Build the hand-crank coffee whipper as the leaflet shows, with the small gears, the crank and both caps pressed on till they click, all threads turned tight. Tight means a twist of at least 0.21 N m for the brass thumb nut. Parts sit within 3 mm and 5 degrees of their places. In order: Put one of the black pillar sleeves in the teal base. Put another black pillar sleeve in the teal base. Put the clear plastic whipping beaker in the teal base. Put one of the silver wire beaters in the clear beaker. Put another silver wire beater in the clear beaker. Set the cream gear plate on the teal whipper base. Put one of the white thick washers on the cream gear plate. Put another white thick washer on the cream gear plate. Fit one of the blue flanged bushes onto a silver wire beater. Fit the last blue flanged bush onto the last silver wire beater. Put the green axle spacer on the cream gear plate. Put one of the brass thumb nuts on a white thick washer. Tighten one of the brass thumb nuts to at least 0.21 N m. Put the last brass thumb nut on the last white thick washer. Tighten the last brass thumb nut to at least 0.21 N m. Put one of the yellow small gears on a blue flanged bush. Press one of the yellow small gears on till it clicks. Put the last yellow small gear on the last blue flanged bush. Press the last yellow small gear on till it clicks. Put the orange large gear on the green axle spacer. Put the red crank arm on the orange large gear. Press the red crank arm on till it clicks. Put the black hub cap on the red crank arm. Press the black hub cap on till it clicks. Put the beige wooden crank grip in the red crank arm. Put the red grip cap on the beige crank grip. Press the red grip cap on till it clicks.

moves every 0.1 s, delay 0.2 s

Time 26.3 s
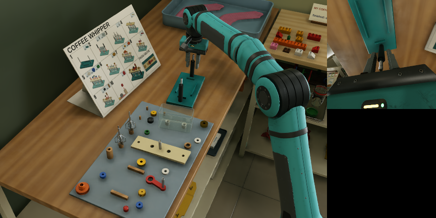C541 R533727577500600500406500533030

hold
hold
hold
R500485498500500500540
R500471496500500500540
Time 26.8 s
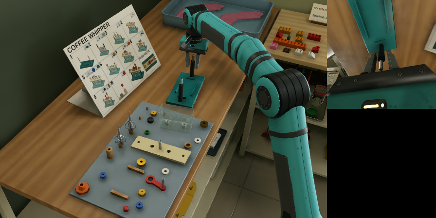C541 R533727577500600500406500533030

R498461490500501500540
R497462482500503500520
R496471478500510500500
R495480476500516500500
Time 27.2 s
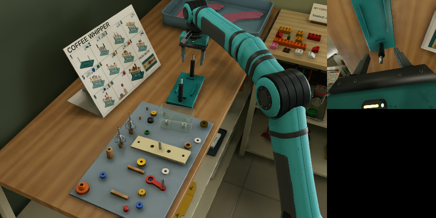C541 R532720576500600500406500533076

R494489473500521500500
R492492468500522500500
R492493463500522500500
R492493460500522501500
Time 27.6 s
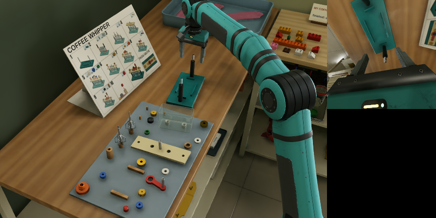C541 R530712568500600500412500548078

R492494460500522501500
R491494460500522500500
R490494460500522500500
R490494460500522500500
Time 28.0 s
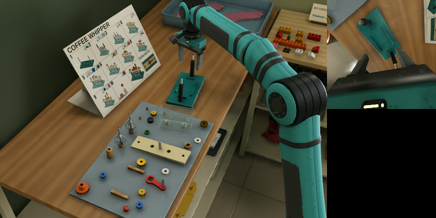C541 R528710557500600500426500567078

R491493460500522500500
R492494460500522500500
R491494460499522500500
R491494459499521500500
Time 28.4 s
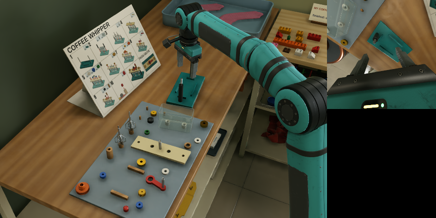C541 R523708541500600501450499587078

R491494460499522500500
R491494460500522500500
R491494460500522500500
R491494460500521500500
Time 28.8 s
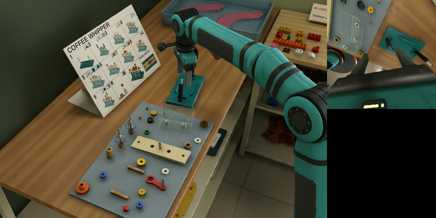C541 R520707527500600500475500597078

R492495462500521500500
R492496466500522501500
R493500471500521501500
R494504475499519500500
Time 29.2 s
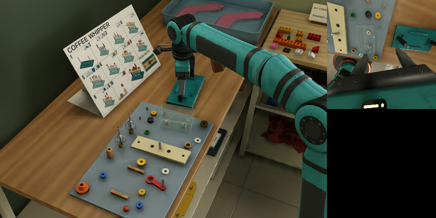C541 R516705514501600501502499600078

R495515478499512500500
R496524480
R498527486
R500524492500500500500
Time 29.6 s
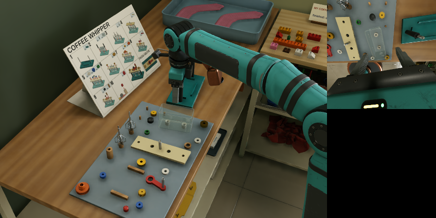C541 R514707505500600500525500597078

R501515497
hold
hold
hold
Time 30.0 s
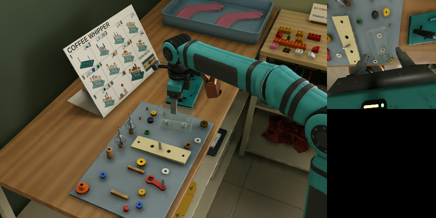C541 R513716501500600500526500597078

R500511499
R500523499
R500530499
R501526499
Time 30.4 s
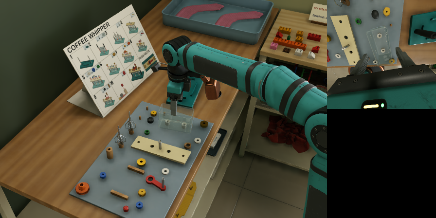C541 R513719501500600500526500597078

R501516499
hold
hold
R501498499
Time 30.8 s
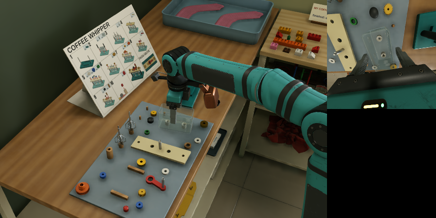C541 R513728501500600500526500597078

hold
R501498499500500500478
hold
hold
R501499499500500500497
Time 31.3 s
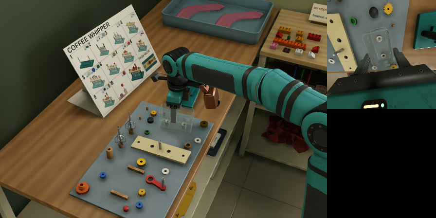C541 R513728501500600500526500597058

hold
R501499499500500500496
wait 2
R500484499
R501467499
R501448501
R502438503
R503437510
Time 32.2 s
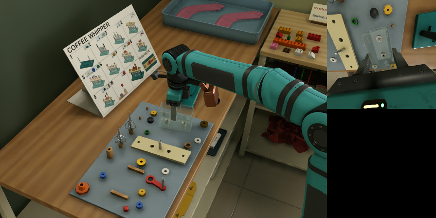C541 R513724501501600500526500597058

R504441516500499501500
R505454519500493501500
R505467519500486500500
R506477518501481500500
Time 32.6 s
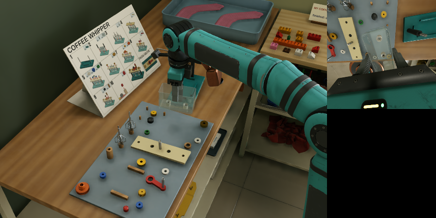C541 R513703504500600500526500597058

R506482519501479500500
R506484520501478500500
R506486521500477500500
R506488523500477500500
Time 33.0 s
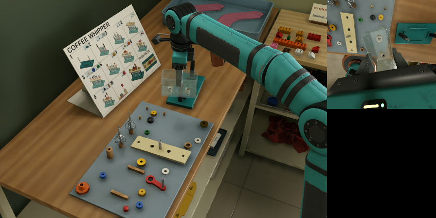C541 R515693511500600500506500600058

R507490525500477500500
R507492526501477500500
R507492527501477500500
R507493528500477500500
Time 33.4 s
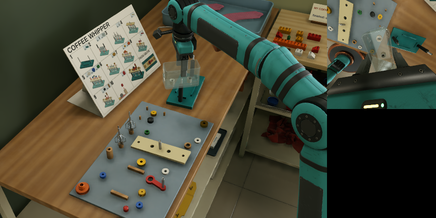C541 R517689519500600500478500598058

R507494529500477500500
R507496528500477500500
R508496528501478501500
R508498526501478501500
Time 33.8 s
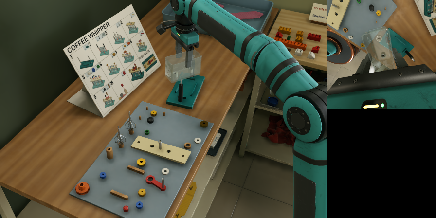C541 R519687529500600500451500587058

R507499525500477500500
R507501524500477500500
R506503523500477500500
R505506521501477500500
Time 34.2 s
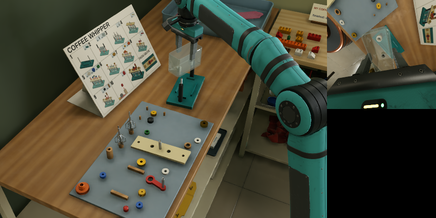C541 R522687539500600500429500570058

R505508519501478500500
R505511518500480500500
R506514518500483501500
R505519516
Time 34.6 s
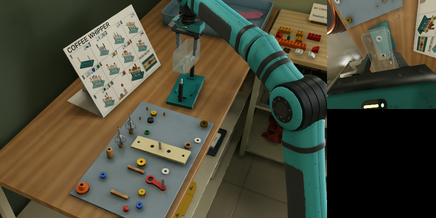C541 R523690547500600500412500548058

R504524514501495500500
R504527511
R503528509
R503530505
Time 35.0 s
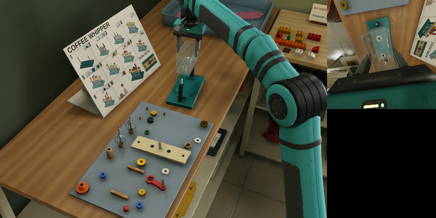C541 R525696554500600500406500534058

R502531503
R502531500
R501530500
R501527499
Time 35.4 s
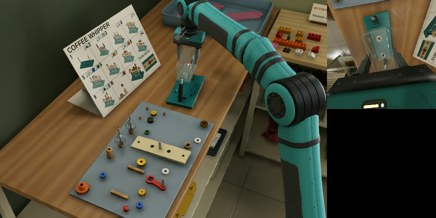C541 R526707556500600500406500533058

R501522499
R501513499
hold
hold
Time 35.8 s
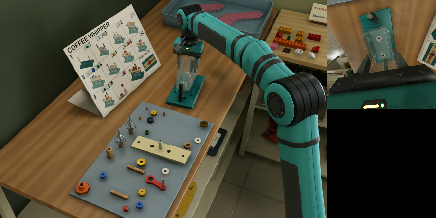C541 R526718557500600500406500533058

hold
R500502499
R500506499
R501510499
R501510499
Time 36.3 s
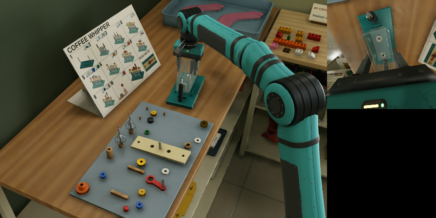C541 R526720557500600501406500533058

R502510499
R502508498
R502505498
hold
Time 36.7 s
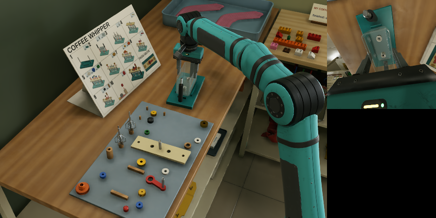C541 R526724557500600501406500533058

hold
hold
R500499500500500500515
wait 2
R501499499
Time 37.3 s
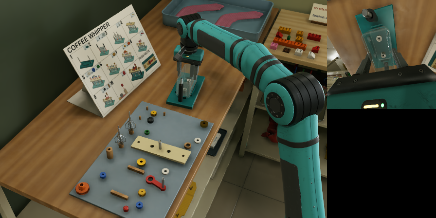C541 R526726556500600500406500533058

hold
hold
hold
hold
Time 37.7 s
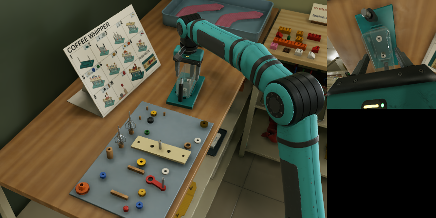C541 R526726556500600500406500533073

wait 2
R500484499
R499470497
R493454490
R487450481
R476455470
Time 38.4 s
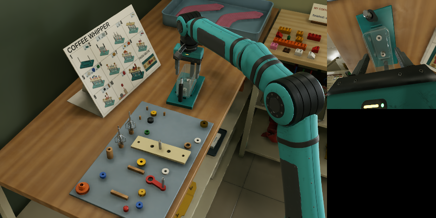C541 R526722556500600500406500533073

R468466461
R462478454
R460486452
R460489451
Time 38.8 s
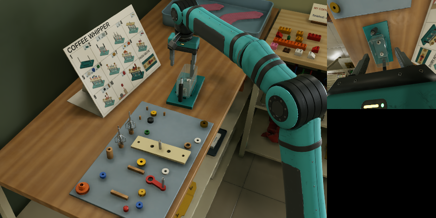C541 R519707548500600501406500533073

R460490450
R460491450
R460491450
R459491451
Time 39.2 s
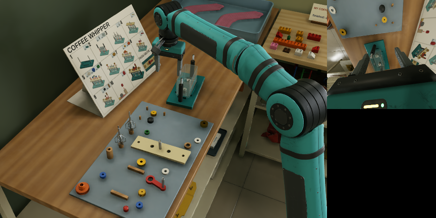C541 R504703531500600501406500533073

R459491450499499501500
R459490450
R460491451
R463498455
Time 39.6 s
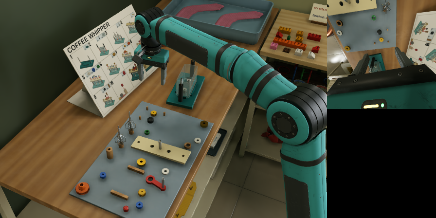C541 R489700514500600501406500533073

R468507460
R476519470
R484527479
R492529489
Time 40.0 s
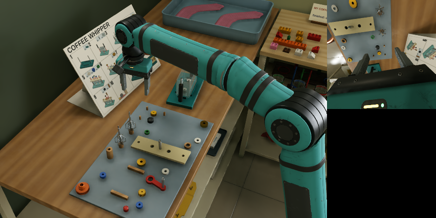C541 R476699499500600500405500532073

R497524494
R500514497
hold
R501500499
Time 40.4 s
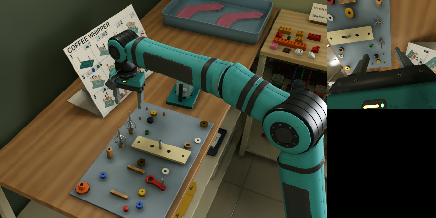C541 R471709493500600500405500533073

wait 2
R501498499500500500460
R501498499500500500460
R501498499500500500460
R501499499500500500475
